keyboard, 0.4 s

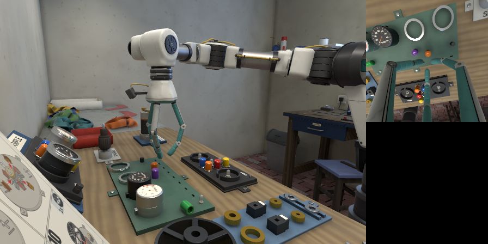R -56 210 598, 1 100 0, 27 0 96, 26, tips 0 -19 199, 17 9 199, -17 10 200. Camera 1126, 0 20 98, 100 -1 0

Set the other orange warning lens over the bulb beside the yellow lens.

> a13 f9 s1 e1
